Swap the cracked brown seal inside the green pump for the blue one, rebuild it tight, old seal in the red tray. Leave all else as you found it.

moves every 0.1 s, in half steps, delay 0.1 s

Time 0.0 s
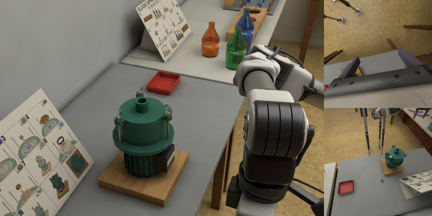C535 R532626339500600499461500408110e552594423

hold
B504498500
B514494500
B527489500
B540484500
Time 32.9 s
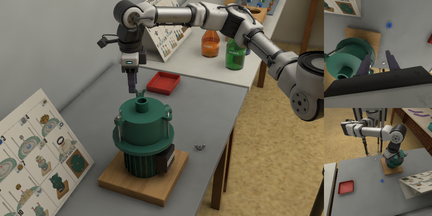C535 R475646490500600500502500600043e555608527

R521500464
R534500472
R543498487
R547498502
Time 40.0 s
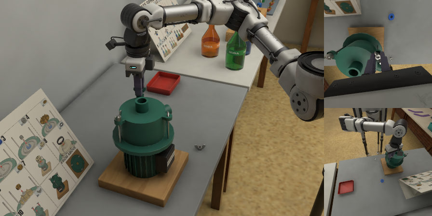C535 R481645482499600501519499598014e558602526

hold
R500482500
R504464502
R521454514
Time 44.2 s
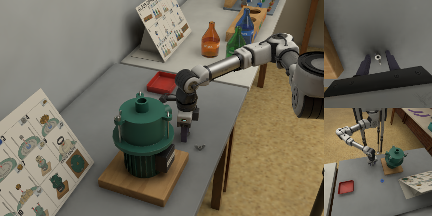C535 R518710509499600500519500598046e601639542

hold
hold
R500484500
R500462500500502500500
R501434502500514500500e503472500
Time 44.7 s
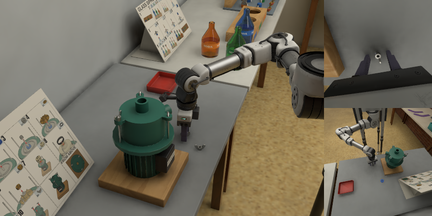C535 R518707509499600500519500598046e601639542

R501414502500528500500e503466500
R500402500500538500500
R500396500500542500500
R500394503500544500500
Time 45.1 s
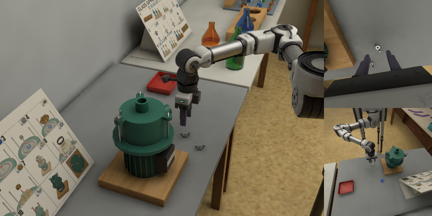C535 R518688509499600501540500592046e602631542

R500394503499544498500
R498394501499544498500
R500394500500544500500
R498394497500544500500
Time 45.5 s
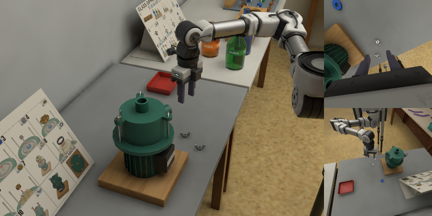C535 R518665509500600501567500574046e602618541

R491394492500546500500
R478402477499550498500
R466416461499552498500
R449438443500548500500
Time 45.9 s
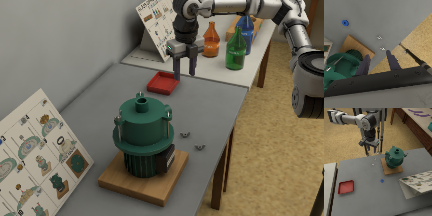C535 R515643505500600500589500546046e599603537

R439458429500544500500e420454473
R431480422500538500500e402488479
R430494420500534500500e400498477
R429500419500532500500e401502472
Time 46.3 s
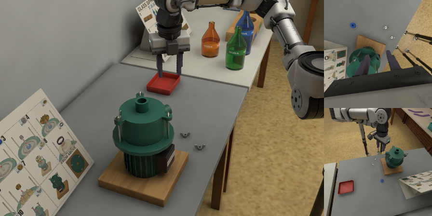C535 R501636490501600501599499516046e582594532

R430500417500532500500e402504466
R430502417501532502500e407498457
R430502420501532502500
R430500420498532501500
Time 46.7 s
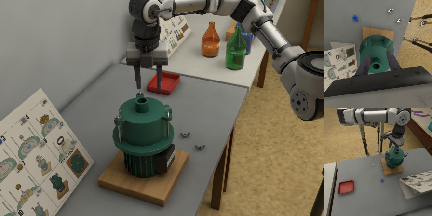C535 R486636472501600501600499492046e561594524

R431500419498532501500e417504443
R434502422501530502500e418520444
R440506430501526502500e431514445
R459516453498518501500
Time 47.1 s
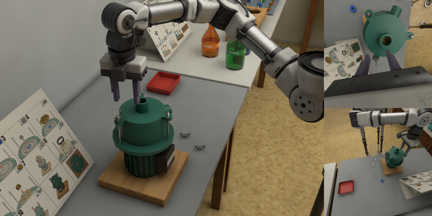C535 R472636455501600501595499470046e543594511

R480522477
R494518495501502502500
hold
hold
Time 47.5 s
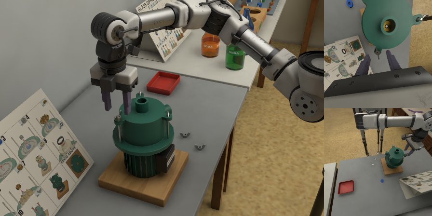C535 R468639451501600501593500464046e537595506

hold
R500514500
R499528498
R499532498
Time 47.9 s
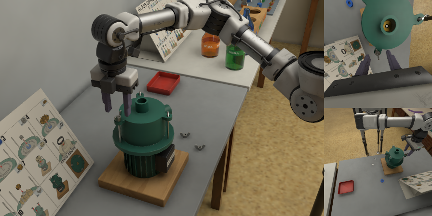C535 R468641451501600501593500464046e537596506

R500528500
R500518500
hold
hold
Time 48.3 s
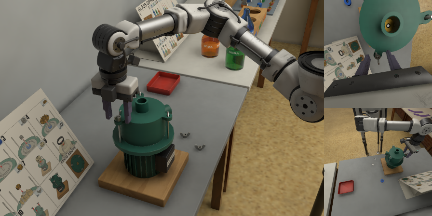C535 R468646451501600501593500464046e536598507

R500498500498500501460
R500498500498500501460
R500500500500500500460
hold
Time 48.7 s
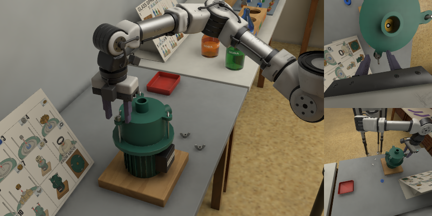C535 R468646451500600500593500464044e537598508

R500500500500500500464
hold
R503500500
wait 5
R503500500499458498500
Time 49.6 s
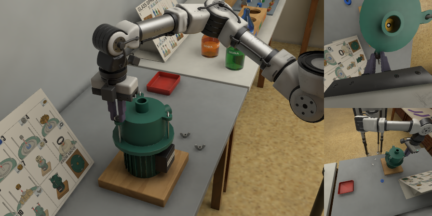C535 R467646451500600500593500464015e536598508

R503500500500416497500
R503500500502396499500
R503500500500394500500e489532506
R502500499499396498500
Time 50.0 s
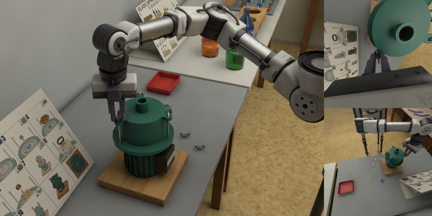C535 R467646451500600501599500512015e535601508

R500500500500396497500
R500500500502394499500
R500500500500396500500
R500500500500396500500
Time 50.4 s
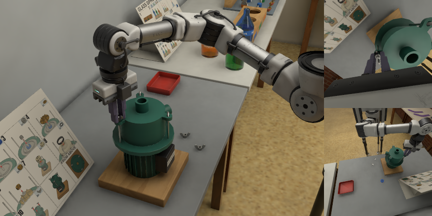C535 R468646451500600501563500578015e534606509

R499500498502402499500e502494499
R499500498502438499500
R499500498500478500500
hold
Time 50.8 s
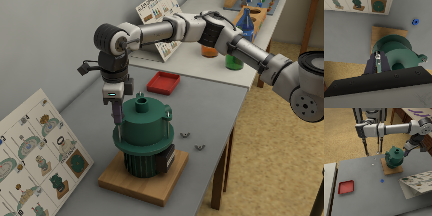C535 R468646451499600501503499600015e534607509

R499500498500500500500
hold
R499500498500500500529
hold
hold
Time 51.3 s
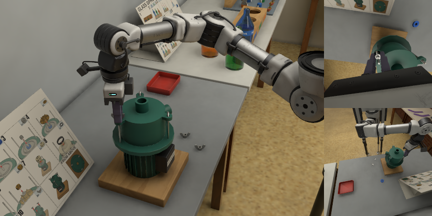C535 R468646451499600500501500600015e534607509

hold
hold
hold
hold
R499500496
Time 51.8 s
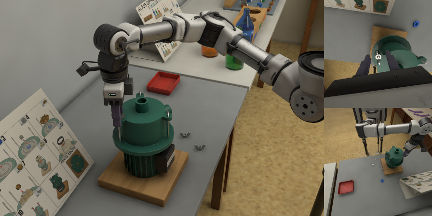C535 R467646451499600500501500600044e534607509

R497498492
R482498489
R466500485
R466502475
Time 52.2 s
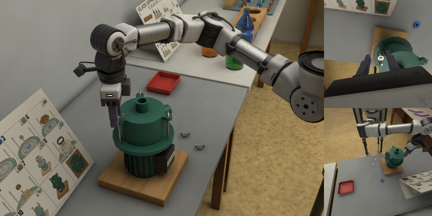C535 R465646449499600500502500600044e532607507

R479502468
R496500465
R512498463
R529498468
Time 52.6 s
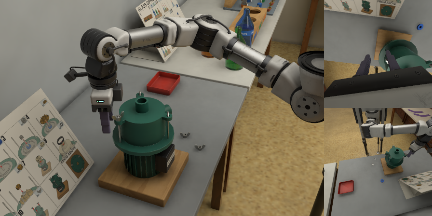C535 R462646443499600501502499600044e528607501

R539498478
R545500496
R544500509
R537498522
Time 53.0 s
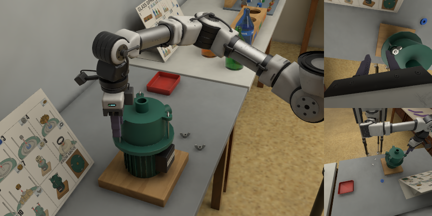C535 R470646439499600501501499600044e529606503

R524498532
R505500536
R488500537
R471500532
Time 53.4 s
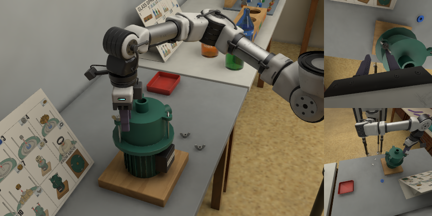C535 R473645445499600500501500600043e534606509

R460502523
R455502507
R454502492
R463500478
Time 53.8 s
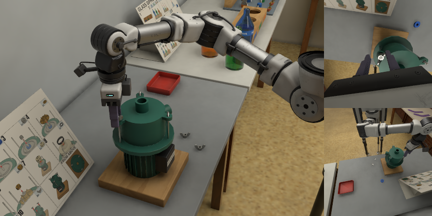C535 R465646449499600500502500600044e533606507

R478500467
R497498462
R512500463
R529500468
